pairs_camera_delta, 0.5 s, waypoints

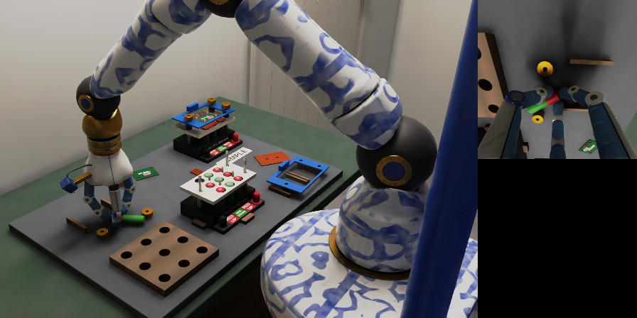R -245 111 1022, -1 88 48, -42 -44 79, 13, tips 0 -16 146, 10 6 144, -14 9 146. Base. Camera 630, 2 -88 -48

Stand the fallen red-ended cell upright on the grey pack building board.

position x=+1 y=-26 z=-14 grip=-13 thumb thumb_x=+0 thumb_y=+5 thumb_z=-2 index index_x=-1 index_y=-1 index_z=-1 middle middle_x=+5 middle_y=-6 middle_z=-3 | base forward=+1 left=+0 turn_left=+0.0
